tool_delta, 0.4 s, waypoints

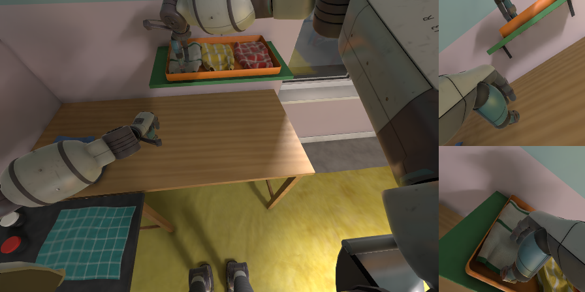R -163 386 737, 0 100 0, -9 0 100, 69, tips 22 13 153, 30 102 154, 6 102 154. L -292 569 487, -3 94 34, 9 35 -93, 25, tips 21 -35 153, 30 -81 154, 6 -81 154. Base. Head -6 54. Camera 750, 0 81 58, 100 0 0

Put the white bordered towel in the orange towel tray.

R485497450494499499499t500501500i500500500m500499500 L500501501500500500499t500500500m500500500 B500500500 E500500
